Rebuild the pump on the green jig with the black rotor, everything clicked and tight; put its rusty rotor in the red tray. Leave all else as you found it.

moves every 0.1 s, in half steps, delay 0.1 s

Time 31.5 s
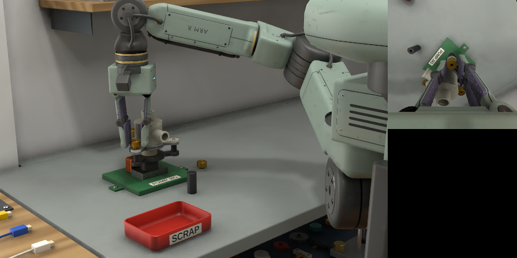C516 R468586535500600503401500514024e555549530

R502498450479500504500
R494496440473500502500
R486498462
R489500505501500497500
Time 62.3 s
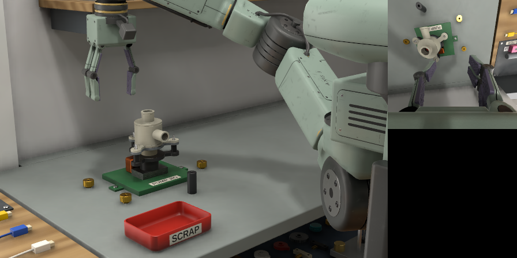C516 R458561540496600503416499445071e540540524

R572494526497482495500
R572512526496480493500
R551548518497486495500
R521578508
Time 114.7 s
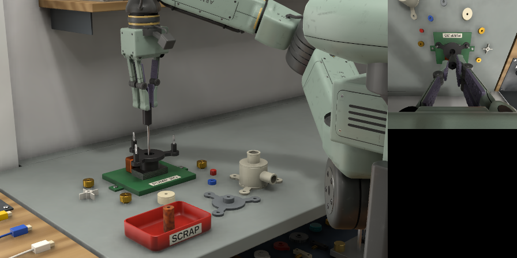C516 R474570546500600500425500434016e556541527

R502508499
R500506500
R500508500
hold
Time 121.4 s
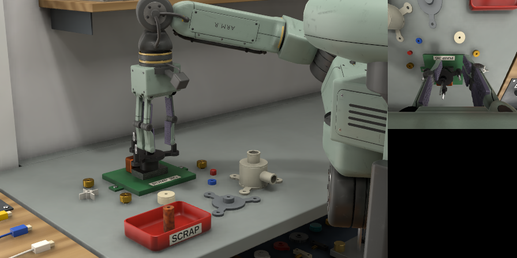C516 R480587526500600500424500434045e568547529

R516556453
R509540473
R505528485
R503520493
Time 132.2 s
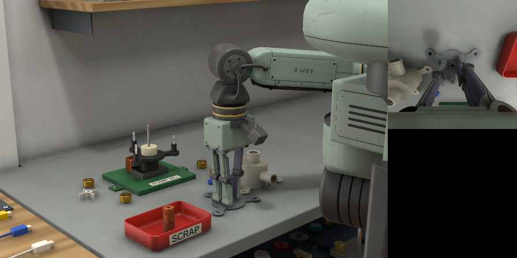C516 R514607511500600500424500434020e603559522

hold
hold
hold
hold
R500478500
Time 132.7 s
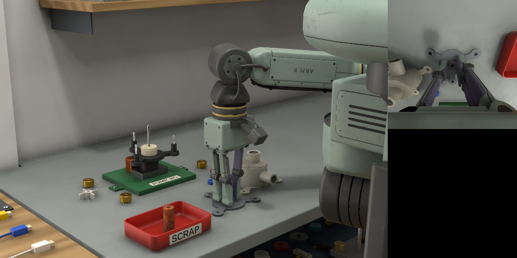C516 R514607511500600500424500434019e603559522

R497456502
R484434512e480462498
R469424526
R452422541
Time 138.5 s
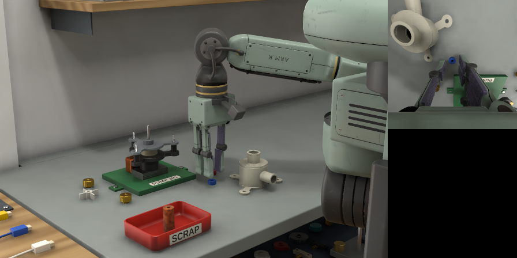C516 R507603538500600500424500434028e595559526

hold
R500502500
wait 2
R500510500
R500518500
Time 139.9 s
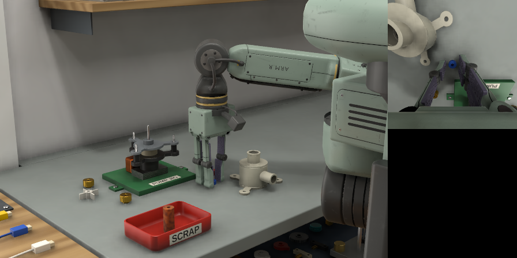C516 R507608538500600500424500434028e595561527

hold
hold
hold
hold
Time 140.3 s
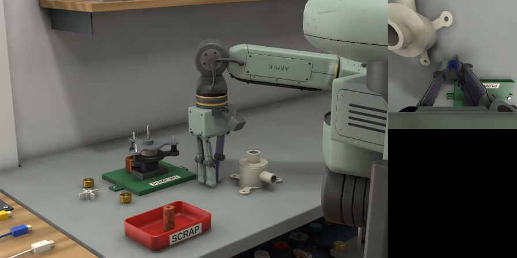C516 R507608538500600500424500434016e595561527

hold
hold
hold
R500478500
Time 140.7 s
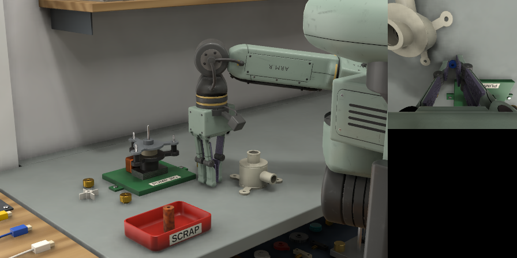C516 R507608538500600500424500434015e595561527

R496452500
R477426505e473456498
R457412510
R436406514
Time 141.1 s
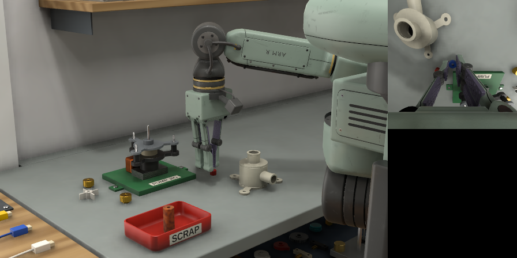C516 R504598539500600500424500434015e593557527

R426412517
R420416519
R417420518
R417434518
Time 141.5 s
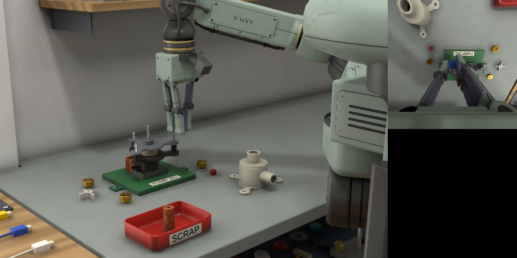C516 R489580542500600499424500434015e576547528

R422454518
R443490514
R464522510
R484536505
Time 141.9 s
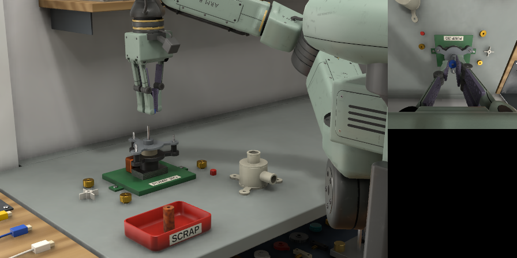C516 R475573545501600500425500434015e558542527

R494530501
R500520500
R501516502
R501510502
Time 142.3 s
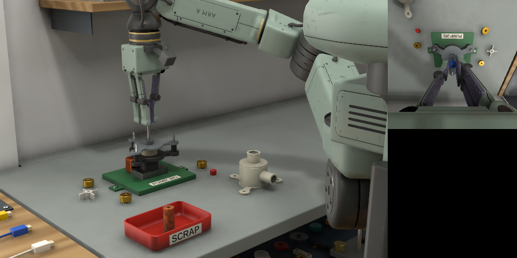C516 R474578546500600500424500434015e558545529

R502506499
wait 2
R500500500
hold
R500502500
R500514500
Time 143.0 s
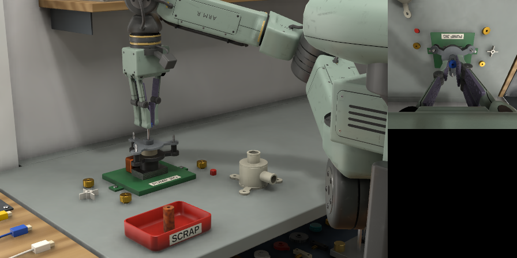C516 R474579546500600500424500434015e558545529

R500524500
R500528500
R500522500
R500516500
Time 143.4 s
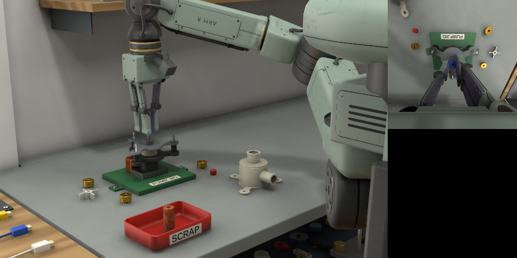C516 R474583546500600500424500434015e559547530

R500510500
R500506500
R500504500500500500513
hold
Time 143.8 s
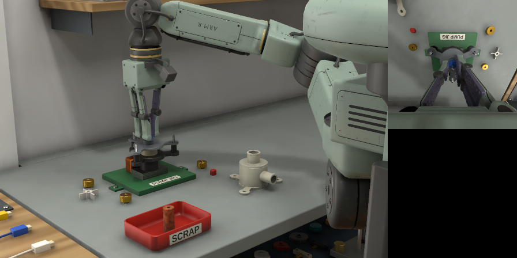C516 R474586546500600500424500434015e560548530

hold
hold
hold
hold
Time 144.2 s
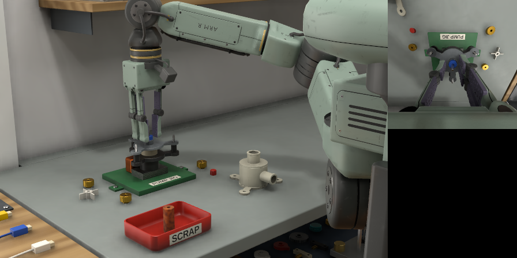C516 R474586546500600500424500434028e560549530

R500478500
R497456499500502500500
R490442492501508502500
R481452484500514500510
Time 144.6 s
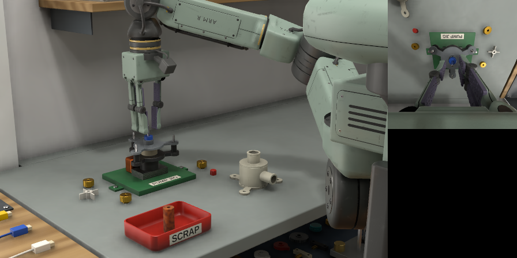C516 R473579545500600500423500436028e558545529

R470470474500522500500e472470485
R461492468500530500500
R450514458500540500500
R442532451500546500500
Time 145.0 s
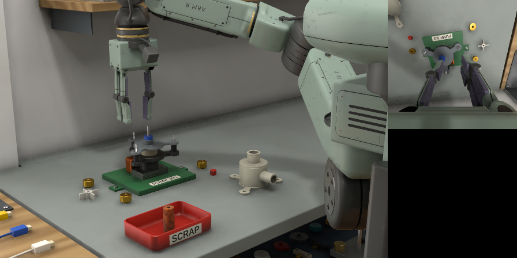C516 R467575540500600500413500450038e553541527

R440550448500548500500
R439560446500548500500
R441568450500548500500
R445570452501544502500e455528504
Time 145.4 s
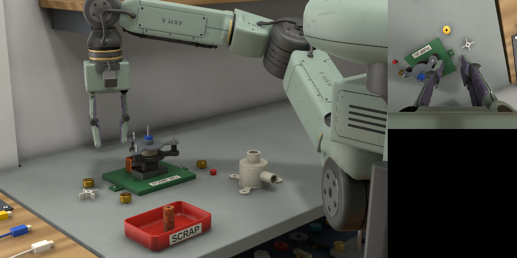C516 R454586529501600500402501482038e544542526

R454566460499536503500e461542510
R466556472499526503500e473538510
R481542484500516500500
R489530490500508500500
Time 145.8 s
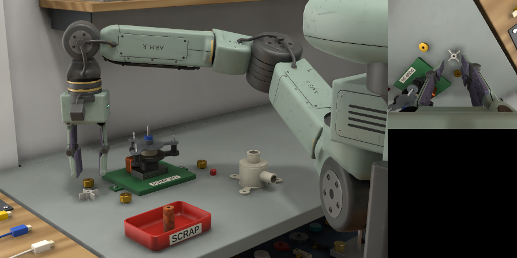C516 R446599522500600500400500505038e536548527

R495518496500504500500
R499514498
R499508498
R500506500
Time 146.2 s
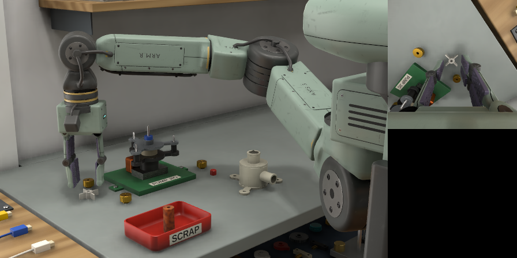C516 R445602521501600500400501508038e534550527

hold
hold
hold
R500510500
R500520500
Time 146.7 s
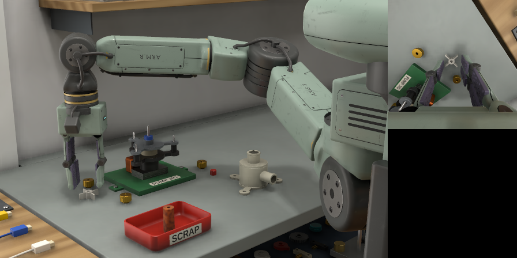C516 R445603521500600500400500508038e534551527

R500524500
R500518500
R500512500
R500508500
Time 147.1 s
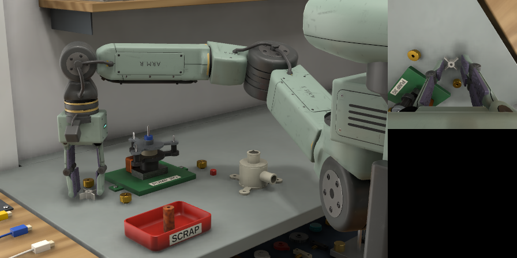C516 R445607521500600500400500508038e534553528

R500506500
R500504500
hold
R500502500498502501479
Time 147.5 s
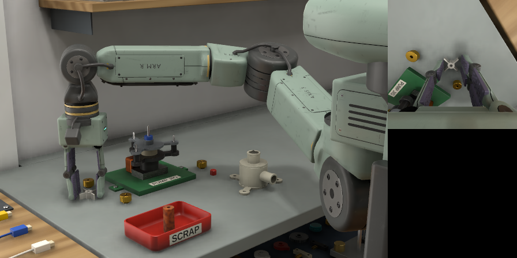C516 R445608521500600500400500508038e534553528

hold
R500500500500500500500
hold
hold
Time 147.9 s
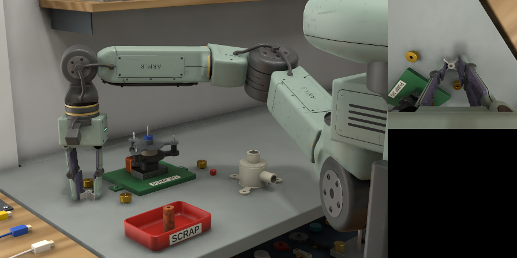C516 R445608521500600500400500508026e535553528

hold
hold
hold
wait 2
R501478502
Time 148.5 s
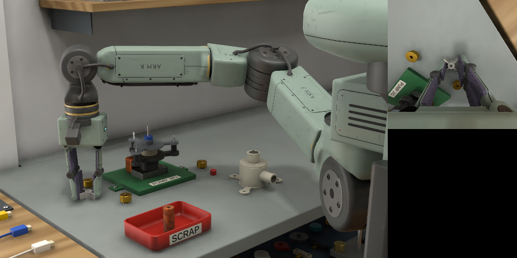C516 R445608521500600500400500508025e535553528

R505452504
R520426518
R540414534
R555410548
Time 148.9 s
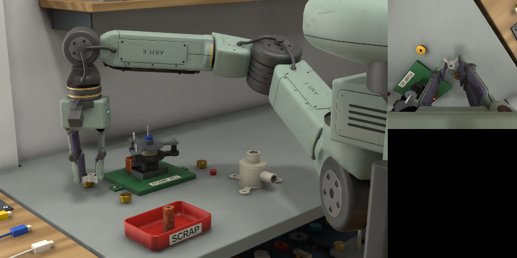C516 R447598523500600500400500508025e536550527

R560416552
R562420555
R566426558
R567436560
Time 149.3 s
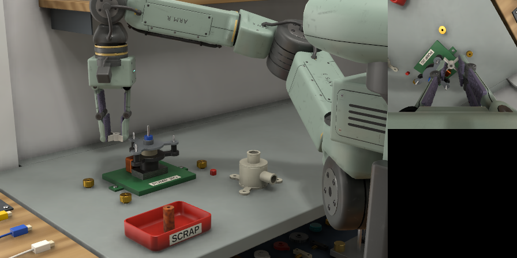C516 R460580534500600500400500508025e546543527

R566452558
R551484544
R534512528
R516530514
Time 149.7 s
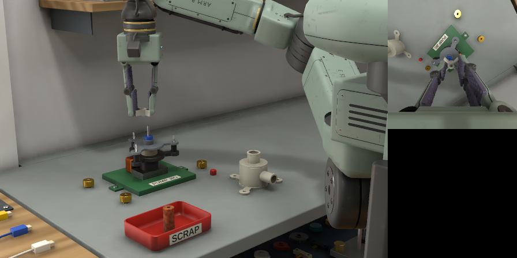C516 R472573544500600500400500508025e555540526

R505528504
R500522500
R498514501
R498510501
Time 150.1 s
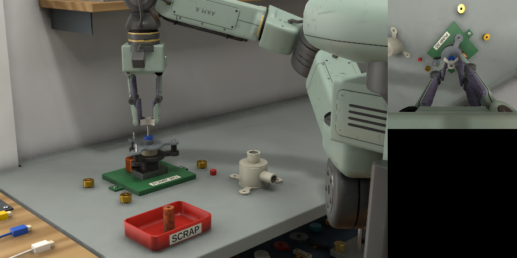C516 R473578545500600500400500508025e558542528

R500506500
hold
hold
hold
R500510500
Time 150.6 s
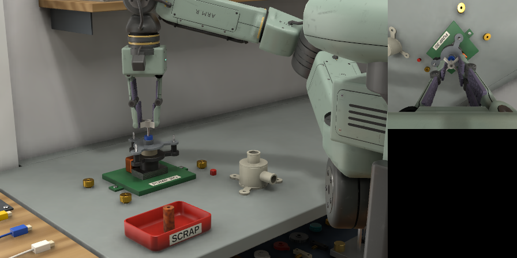C516 R473579546500600500400500508025e558543528

R500518500
R500520500
R500516500
R500512500
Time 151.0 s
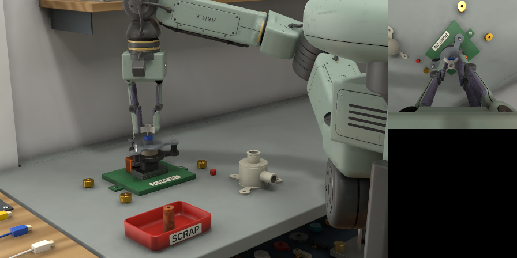C516 R473582546500600500400500508025e559544528

R500508500
R500504500
R500502500500500500512
R500502500
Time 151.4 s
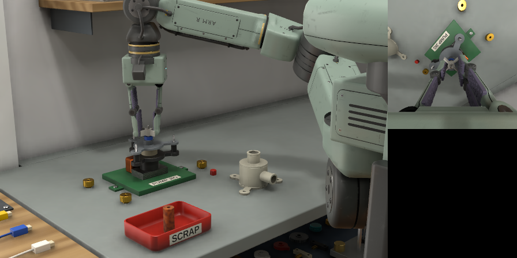C516 R473584546500600500400500508025e559545529

hold
hold
hold
hold
R500480500
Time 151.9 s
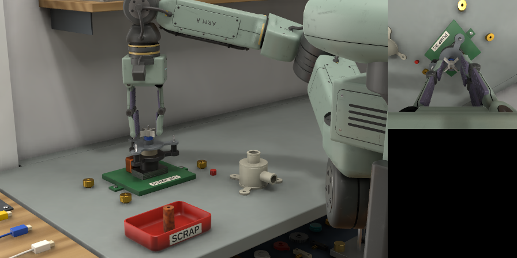C516 R473584546500600500400500508038e559545529

R504460500500498500500
R520450502501486502500
R540460508500472500486
R562484513500458500500
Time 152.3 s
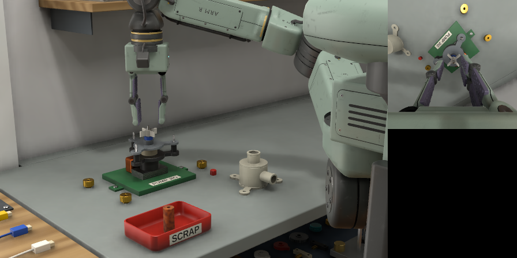C516 R476577546500600500400500502038e559543528

R577506514500450500500
R583526517500448500500
R582536518499446498500e577534502
R571546515499452498500e568536500
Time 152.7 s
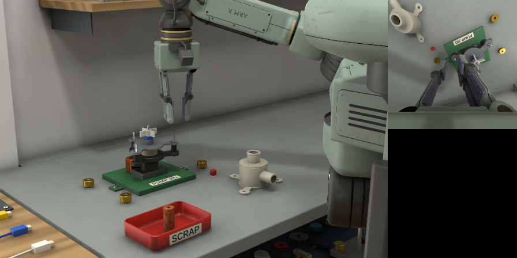C516 R491578549499600501405499468024e572546528

R558552511499462498500e561522493
R550566509500468500500e559516489
R547576508500470500500e554526492
R535572507499476498500
